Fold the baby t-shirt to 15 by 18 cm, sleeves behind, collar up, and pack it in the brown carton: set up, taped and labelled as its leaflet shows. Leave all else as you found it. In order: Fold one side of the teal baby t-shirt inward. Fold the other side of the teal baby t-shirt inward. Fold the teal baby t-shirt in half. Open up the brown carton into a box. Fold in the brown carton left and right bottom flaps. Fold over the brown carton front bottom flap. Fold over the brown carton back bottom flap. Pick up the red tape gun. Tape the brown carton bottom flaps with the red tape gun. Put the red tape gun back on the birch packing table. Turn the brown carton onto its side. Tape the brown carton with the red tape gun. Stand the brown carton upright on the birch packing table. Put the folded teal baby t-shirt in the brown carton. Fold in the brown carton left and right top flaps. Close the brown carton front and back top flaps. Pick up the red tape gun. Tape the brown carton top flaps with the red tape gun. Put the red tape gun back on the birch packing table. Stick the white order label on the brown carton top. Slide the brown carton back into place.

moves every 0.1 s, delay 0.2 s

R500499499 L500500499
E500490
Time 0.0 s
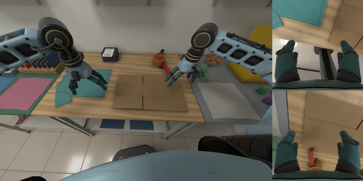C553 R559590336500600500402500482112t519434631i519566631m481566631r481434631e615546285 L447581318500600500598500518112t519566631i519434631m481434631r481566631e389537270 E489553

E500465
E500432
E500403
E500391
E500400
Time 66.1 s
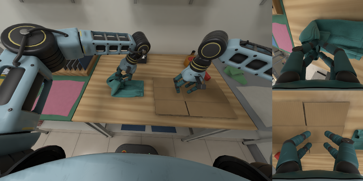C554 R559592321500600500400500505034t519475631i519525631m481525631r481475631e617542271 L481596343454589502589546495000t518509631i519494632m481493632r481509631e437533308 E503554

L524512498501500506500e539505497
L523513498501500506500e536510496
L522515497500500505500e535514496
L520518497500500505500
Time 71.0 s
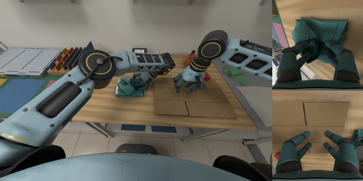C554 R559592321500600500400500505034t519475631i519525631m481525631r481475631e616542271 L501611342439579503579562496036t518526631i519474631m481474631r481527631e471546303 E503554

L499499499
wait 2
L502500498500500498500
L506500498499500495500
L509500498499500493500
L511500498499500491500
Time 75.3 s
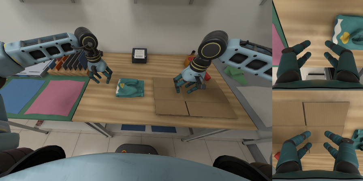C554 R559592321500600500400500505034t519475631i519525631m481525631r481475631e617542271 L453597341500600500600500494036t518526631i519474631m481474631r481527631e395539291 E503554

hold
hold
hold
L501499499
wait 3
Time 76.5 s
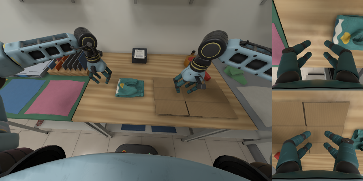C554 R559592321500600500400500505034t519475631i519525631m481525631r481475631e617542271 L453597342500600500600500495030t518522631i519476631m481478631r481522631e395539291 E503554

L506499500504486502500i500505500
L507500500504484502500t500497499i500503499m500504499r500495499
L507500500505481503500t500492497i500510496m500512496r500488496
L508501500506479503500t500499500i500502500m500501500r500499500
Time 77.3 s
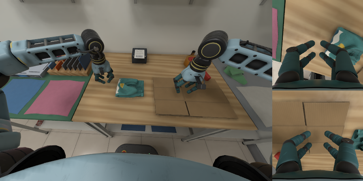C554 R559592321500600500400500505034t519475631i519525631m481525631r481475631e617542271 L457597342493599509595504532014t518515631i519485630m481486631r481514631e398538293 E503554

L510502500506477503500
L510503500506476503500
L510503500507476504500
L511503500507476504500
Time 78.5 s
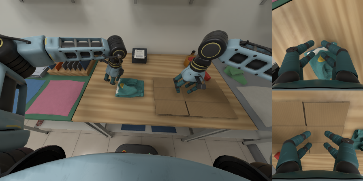C554 R559592321500600500400500505034t519475631i519525631m481525631r481475631e617542271 L467600344472595513542500591016t518516631i519484631m481484631r481516631e414536303 E503554

L510508500500478500500
L509509500500480500500
L507512500500485500500
L506515499500490500500e511506504
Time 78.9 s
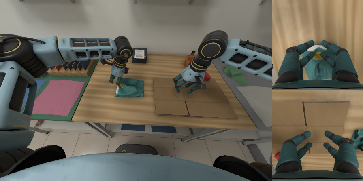C554 R559592321500600500400500505034t519475631i519525631m481525631r481475631e617542271 L471603344469595505517500599016t518516631i519484631m481484631r481516631e420537306 E503554

L504519499e508506503
L503520498
L502515499501499500500
L500508499
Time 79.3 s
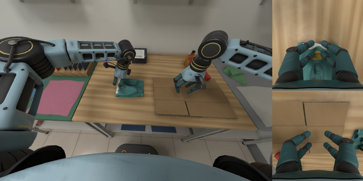C554 R559592321500600500400500505034t519475631i519525631m481525631r481475631e617542271 L473608344469595501506501600016t518516631i519484631m481484631r481516631e424539307 E503554

hold
L499501499
hold
hold
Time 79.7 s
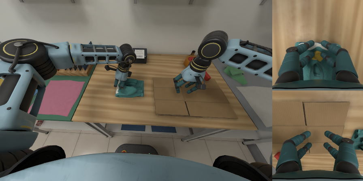C554 R559592321500600500400500505034t519475631i519525631m481525631r481475631e617542271 L473611344469595502505500600016t518516631i519484631m481484631r481516631e425541307 E503554

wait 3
L500499499t500501500i500498500m500498500r500501500
L503499499t500513500i500487500m500487500r500513500
L506500498500500499500t500525500i500475500m500475500r500525500
L508500498t500527500i500473500m500473500r500528500
L509501498i500480500
L509500499m500489499
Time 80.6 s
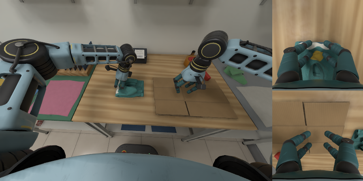C554 R559592321500600500400500505034t519475631i519525631m481525631r481475631e617542271 L474611344469595502505500600037t518527631i519474631m481474632r481526631e425541308 E503554

L509501499
L509500499
L509501498
L509500498
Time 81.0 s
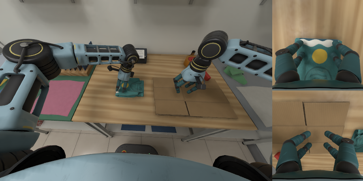C554 R559592321500600500400500505034t519475631i519525631m481525631r481475631e617542271 L477611344469595502505500600074t518545631i519455631m481455631r481545631e428541308 E503554

L509500498
L509500498
L509501499
L509501499
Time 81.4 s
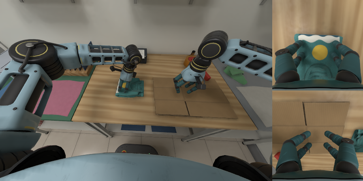C554 R559592321500600500400500505034t519475631i519525631m481525631r481475631e617542271 L480612343469595502505500600075t518546631i519455631m481454631r481546631e430542309 E503554

L509501499
L509501498
L509501498
L509501498
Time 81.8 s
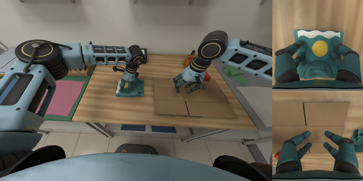C554 R559592321500600500400500505034t519475631i519525631m481525631r481475631e617542271 L484612343469595502505500600075t518546631i519455631m481454631r481546631e433542309 E503554

L509501498
L509501499
L509501499
L509501499
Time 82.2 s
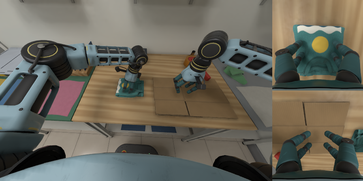C554 R559592321500600500400500505034t519475631i519525631m481525631r481475631e617542271 L487612343469595502505500600075t518546631i519455631m481454631r481546631e436543310 E503554

L508501499
hold
hold
L500500499
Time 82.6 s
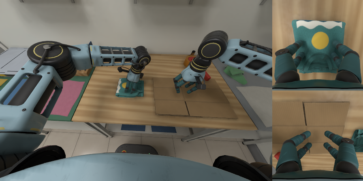C554 R559592321500600500400500505034t519475631i519525631m481525631r481475631e617542271 L490613343469595502505500600075t518546631i519455631m481454631r481546631e439544310 E503554

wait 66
Lt500506500i500494500m500494500r500506500
L499500499t500507500i500492500m500493500r500507500
L500501499
L500501499499501500500t500503500
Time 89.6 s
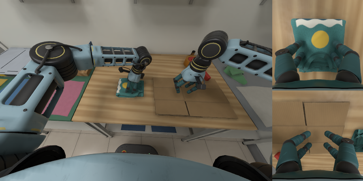C554 R559592321500600500400500505034t519475631i519525631m481525631r481475631e617542271 L491613343469595502505500600077t518547631i519454631m481453631r481547631e440544310 E503554

L500501499
L500501499
L500501499500500500500
hold
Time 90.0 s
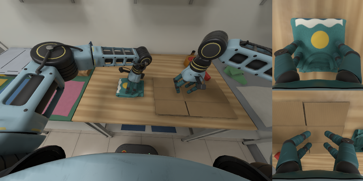C554 R559592321500600500400500505034t519475631i519525631m481525631r481475631e617542271 L491614343469595501506501600090t518553631i519447632m481448631r481552631e440544310 E503554

hold
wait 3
L500493498
L500486498501500500500
L499478498
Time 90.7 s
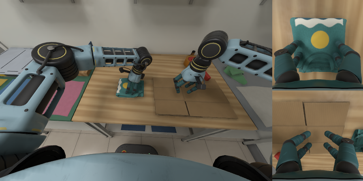C554 R559592321500600500400500505034t519475631i519525631m481525631r481475631e617542271 L491614343469595501506501600090t518553631i519447631m481448631r481552631e441544310 E503554

L498473499501500499500
L492470498500500496500
L486468497500500493500
L476468495499500492500
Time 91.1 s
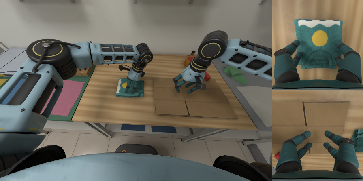C554 R559592321500600500400500505034t519475631i519525631m481525631r481475631e617542271 L491608343469595502506500600090t518553631i519447631m481448631r481553631e440542310 E503554

L468469494499500491500
L463473494499500491500
L460476494499500491500
L460480494499499491500
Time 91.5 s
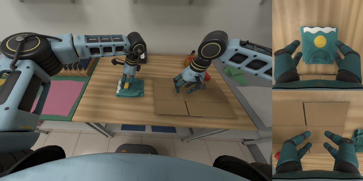C554 R559592321500600500400500505034t519475631i519525631m481525631r481475631e617542271 L486598342477597502506499600090t518553631i519447631m481448631r481553631e429537308 E503554

L461483495499499492500
L461485495499500492500
L461487496500500492500
L462490496499500493500
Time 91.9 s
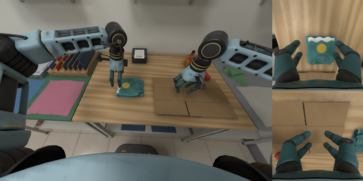C554 R559592321500600500400500505034t519475631i519525631m481525631r481475631e617542271 L473591340488599501505500600090t518553631i519447631m481448631r481553631e413535302 E503554

L465492496499500494500
L470495497499500495500
L476497498500500496500
L484498499
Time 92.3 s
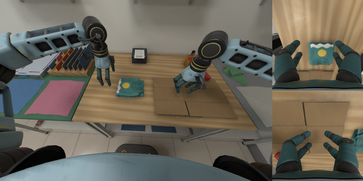C554 R559592321500600500400500505034t519475631i519525631m481525631r481475631e617542271 L461588339496600501505500600090t518553631i519447631m481448631r481553631e400537295 E503554

hold
L497499499
hold
hold
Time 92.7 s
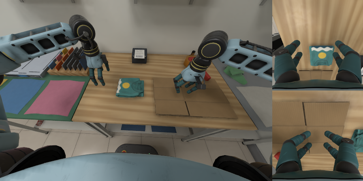C554 R559592321500600500400500505034t519475631i519525631m481525631r481475631e617542271 L455587339500600501505499600090t518553631i519447631m481448631r481553631e395538291 E503554

B500497500
B500490500
B500479500
B499466500
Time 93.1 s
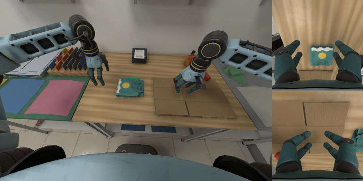C554 R560592321501600500400501505034t519475631i519525631m481525631r481475631e617542271 L455587339500600501505499600090t518553631i519447631m481448631r481553631e395538291 E503554

B499455500
B499447500
R502500499 B499441500
B499436500
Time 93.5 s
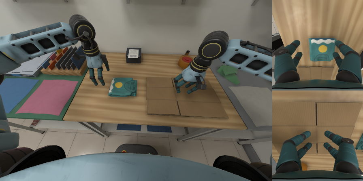C554 R560592321500600500400500505034t519475631i519525631m481525631r481475631e615542271 L456587339500600501505499600090t518553631i519447631m481448631r481553631e393538292 E503554

B499433500
B499432500
B499434500
B499438500
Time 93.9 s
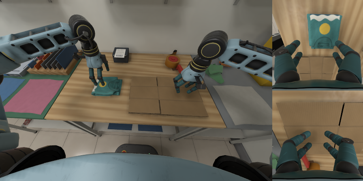C554 R559592321500600500400500505034t519475631i519525631m481525631r481475631e614542271 L455587339500600501505499600090t518553631i519447631m481448631r481553631e392538291 E503554

B499444500
B500452500
B500462500
B500473499
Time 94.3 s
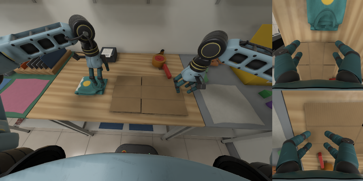C554 R559592321500600500400500505034t519475631i519525631m481525631r481475631e613542271 L455587339500600501505499600090t518553631i519447631m481448631r481553631e392538291 E503554

B499485500
L497500498
hold
hold
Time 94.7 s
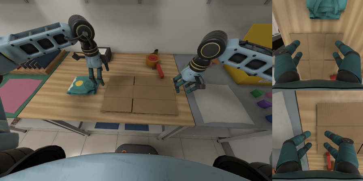C554 R559592321500600500400500505034t519475631i519525631m481525631r481475631e615542271 L454587339499600501505500600090t518553631i519447631m481448631r481553631e394538291 E503554

hold
hold
hold
hold
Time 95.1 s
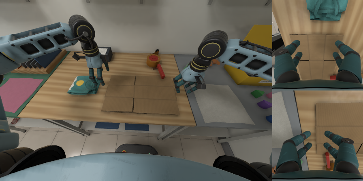C554 R560592321500600500400500505034t519475631i519525631m481525631r481475631e617542271 L455587339500600501505499600090t518553631i519447631m481448631r481553631e395538291 E503554

hold
E500499
E495494
E488488
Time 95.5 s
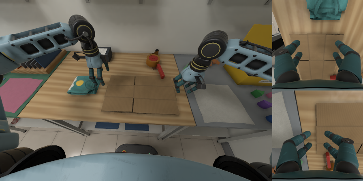C554 R559592321500600500400500505034t519475631i519525631m481525631r481475631e617542271 L455587339500600501505499600090t518553631i519447631m481448631r481553631e395538291 E503554

E487487
hold
hold
hold
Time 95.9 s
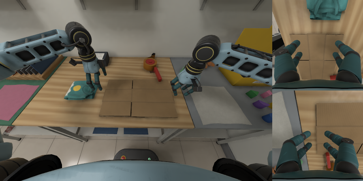C552 R556593323500600500400500501034t519475631i519525631m481525631r481475631e615542275 L451588336500600501502499600090t518553631i519447631m481448631r481553631e393538286 E501552

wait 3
Lt500499500m500502500r500499500
R502500501500500502500 L498502499t500488500i500511500m500512500r500488500
R503500503500500504500 L496504498m500512500
R505500505500500507500 L494508498t500489500i500511500m500512500r500489500
R505500507500500509500 L493510498t500496500i500508500m500505500r500496500
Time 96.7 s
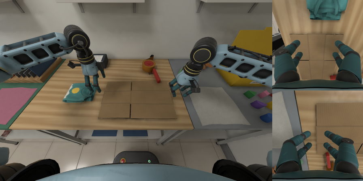C551 R555593323500600500400500500034t519475631i519525631m481525631r481475631e615543276 L450588336500600501501499600086t518550631i519448632m481450631r481551631e392539285 E500552

R506501508500500512500 L492512498t500496500i500504500m500504500r500496500
R507503509500500513500 L491513498t500500499i500499500m500501500r500499500
R507504510501500515500 L490515497t500494499i500507499m500509499r500491499
R507505510501500516500 L490517497t500499500i500502500m500501500r500498500
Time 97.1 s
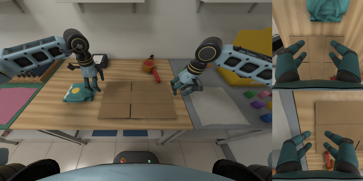C551 R557593325491600499400491501034t519475631i519525631m481525631r481475631e617544273 L448591336500600501501499600064t518540631i519460632m481460631r481541631e391540284 E500552

R507506510501500516500 L490518497t500494500i500509499m500509499r500491499
R506508509500500516500 L491518498t500502500i500499500m500497500r500502500
R505509508500500516500 L491519498t500502500
R504510507500501516500 L492519498i500497500
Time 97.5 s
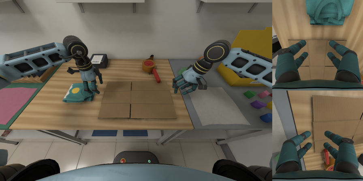C551 R559595329474596500404474500034t519475631i519525631m481525631r481475631e620547268 L445596335500600501501499600057t518536631i519463631m481465631r481536631e389542282 E500552

R504511507501501516500 L493519498
R503512506501500516500 L493518498
R503513505501500516500 L495519498
R502514503500500517500 L496519499
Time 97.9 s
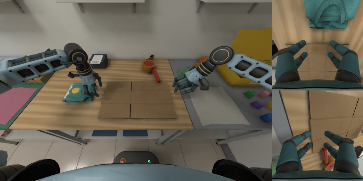C551 R560598332457590500410457501034t519475631i519525631m481525631r481475631e621550265 L442603335500600500501500600060t518538631i519462631m481462631r481537631e387545281 E500552

R501515502500500517500 L496520499
R501516502500501516500 L497519499
R500517501501500515500 L497518499500500500500
R499519500500500513500 L498518499
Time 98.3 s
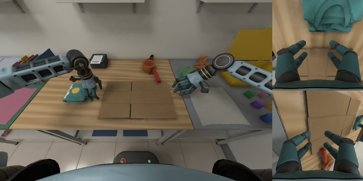C551 R560602334441580500420441501034t519475631i519525631m481525631r481475631e622553263 L440609335500600500501500600060t518538631i519462631m481462631r481538631e387547280 E500552

R497521499500500511500 L499516499
R495522499500500509500 L499515499
R494521499500500507500 L499512499
R495518499501501506500 L499510499
